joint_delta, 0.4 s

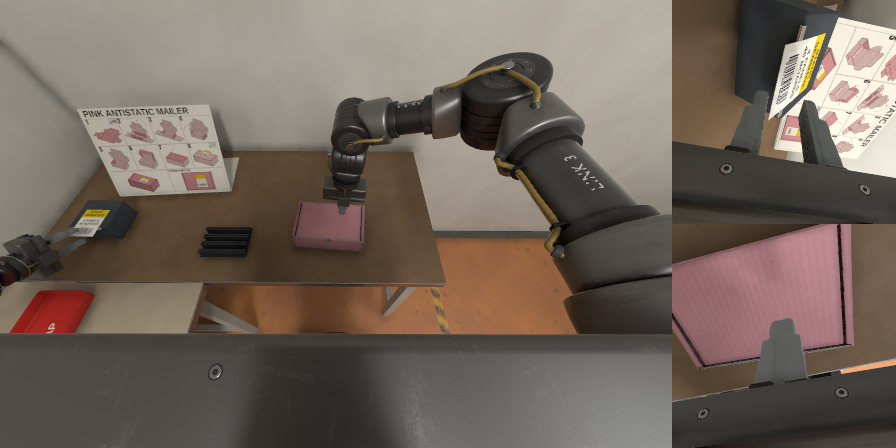R joints 92 1 -112 84 -65 4 -2, 523 -17 935, 2 5 -100, -8 -100 -5, 0. L joints 24 67 -92 24 53 36 33, 451 781 893, 88 -12 -47, 47 -1 88, 30. Torso joints 817. Base. Head 0 58. Camera 119 1 1498, 53 0 -85, 0 -100 0

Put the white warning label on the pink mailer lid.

R525529509480515521456500 L506454590441427575440500 B500500500
